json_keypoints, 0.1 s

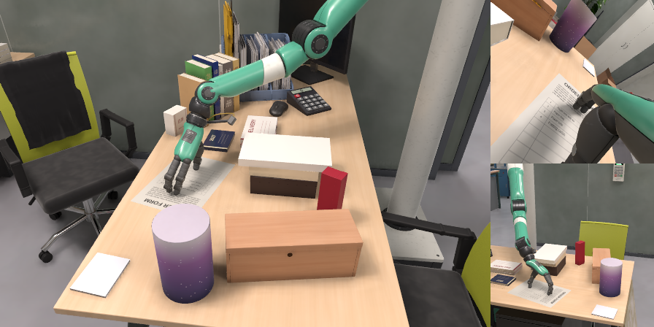R 710 389 749, 18 -6 -98, 29 96 0, 118, tips 21 -8 151, 30 129 151, 6 132 151. Camera 430 1356 1452, 8 -83 -55, -100 -10 0
{"arm": {"points": [688.0, 395.9, 866.4, 690.1, 323.0, 748.8, 730.1, 455.1, 748.6], "thumb": [21.4, -7.6, 151.1], "index": [29.9, 129.3, 151.4], "middle": [5.7, 132.4, 151.0]}}

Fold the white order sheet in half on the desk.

{"arm": {"points": [688.2, 395.6, 859.1, 689.8, 322.8, 741.1, 730.0, 455.8, 741.4], "thumb": [21.5, -20.9, 147.8], "index": [29.9, 137.1, 149.4], "middle": [5.6, 138.1, 150.4]}}
